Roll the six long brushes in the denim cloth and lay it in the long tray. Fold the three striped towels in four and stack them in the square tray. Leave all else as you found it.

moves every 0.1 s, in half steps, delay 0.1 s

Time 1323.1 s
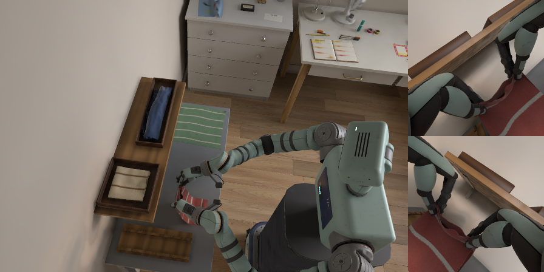C556 R486783382447582478416445497000t514533606i518544606m502540607e584787434 L483783360456582536580554474000t511469605i515457606m502460606e562783281

R503450499498500524500 L503450499507500524500
R500450500500500525500 L503450499509500525500
R500452500499500527500 L500452500509500525500
R500454500499500527500 L498454499508500523500e500500500
R493458501499500522500 L493460501506500522500e496496503
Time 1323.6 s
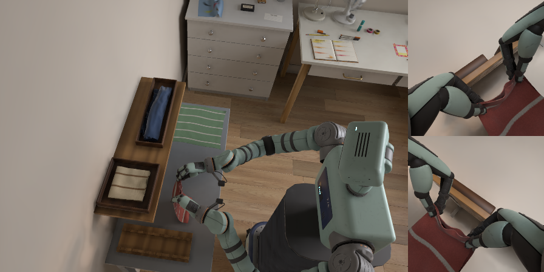C556 R486770382430567477432427498000t514533606i518544606m502540606e586789434 L483770361439567541565573479000t511469605i515457606m502460606e564785281

R483464502498500520500 L485466503507500520500
R477476504498500515500 L477476504506500515500
R477488504500500509500 L476486503504500509500
R485494503500500504500 L486492501
R497496501501500503500
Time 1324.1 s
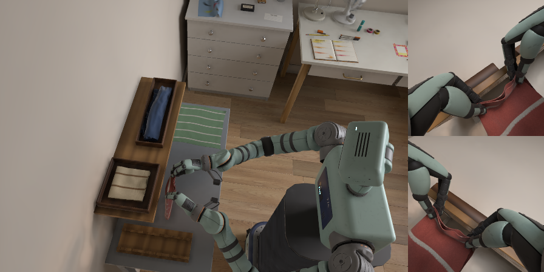C556 R480763383421557476442419498000t514533606i518543606m502539606e584788433 L477763361430556544555582482000t511469605i515457606m502460606e563784283

hold
hold
hold
hold
hold
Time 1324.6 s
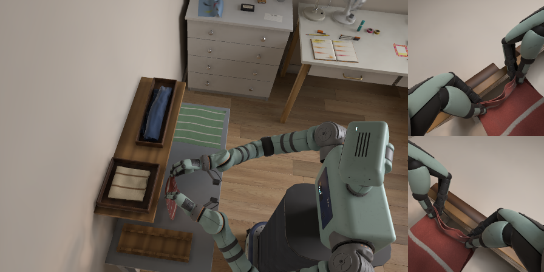C556 R480763383421556476443418498000t514533606i518543606m502539606e584788433 L477763361430556544555582483000t511469605i515457606m502460606e563784283

hold
hold
hold
hold
hold
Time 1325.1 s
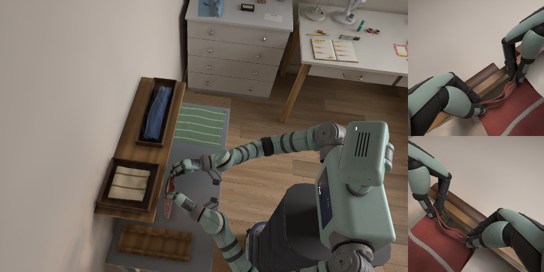C556 R480763383421556476443418498000t514533606i518543606m502539606e584788433 L477763361430556544555582483000t511469605i515457606m502460606e563784283

hold
hold
hold
hold
hold
